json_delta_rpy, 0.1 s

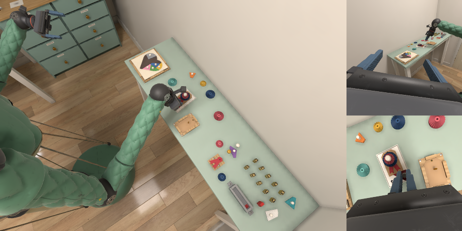R 648 -352 91, 44 -21 -87, -42 -91 0, 12. L 570 371 267, 49 -87 -7, -83 -43 -37, 110. Base. Camera 288 -581 936, 30 23 -92, 59 -81 -1

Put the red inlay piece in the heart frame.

{"right": {"position": {"x": 9.2, "y": 15.6, "z": 0.5}, "rotation": {"roll": 0.0, "pitch": 0.2, "yaw": 3.7}, "grip": 0.06}}
